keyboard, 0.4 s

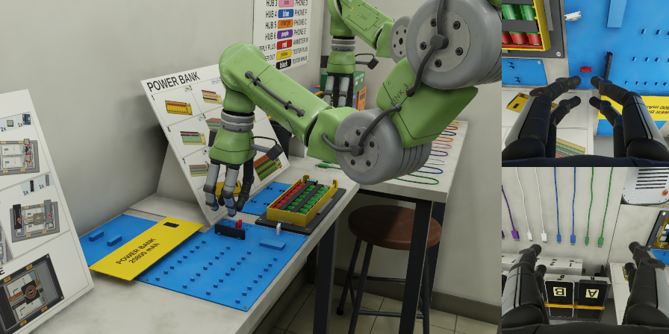R 233 277 1338, 0 100 0, -32 0 -95, 126, tips 18 -74 147, 18 74 147, -18 74 147, -18 -75 146. L -34 374 913, -10 99 4, -41 0 -91, 13, tips 18 15 147, 18 -15 146, -18 -15 147, -18 15 147. Base. Camera 420, 1 31 95, 100 -3 0

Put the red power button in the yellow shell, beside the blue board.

L> d5 f15 s2
